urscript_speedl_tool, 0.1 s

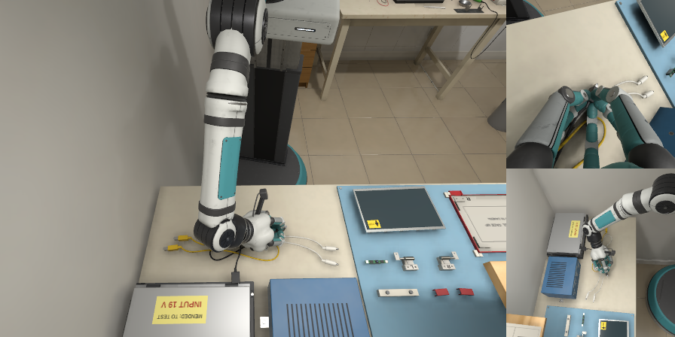R 70 699 261, 59 75 29, 20 20 -96, 10, tips 0 -12 146, 12 -4 146, 8 10 146, -6 12 147, -13 -6 147. Base. Camera 1525, 0 82 57, 100 0 0

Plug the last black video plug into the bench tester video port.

speedl(in_tool([0.036, -0.014, -0.041, 0.00, 0.00, 0.00]), a=5)
rq_move(255)
set_thumb([0.000, 0.000, 0.000])
set_index([0.000, 0.000, 0.000])
set_middle([0.000, 0.000, 0.000])
set_ring([0.000, 0.000, 0.000])
set_little([0.000, 0.000, 0.000])
set_base([0.000, 0.000, 0.00])
